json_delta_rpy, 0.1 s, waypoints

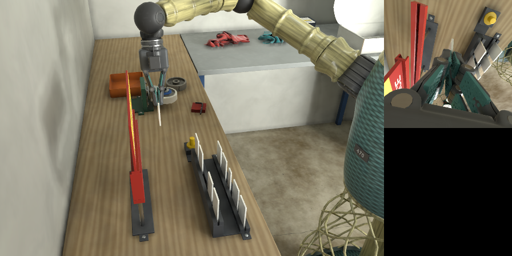R 742 -265 257, 0 26 -96, -100 5 1, 3. Camera 852 671 762, -19 -82 -55, -97 23 -1

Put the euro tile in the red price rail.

{"arm": {"position": {"x": 59.8, "y": -34.2, "z": -3.0}, "rotation": {"roll": -0.7, "pitch": 0.2, "yaw": -0.1}, "grip": 0.00}}
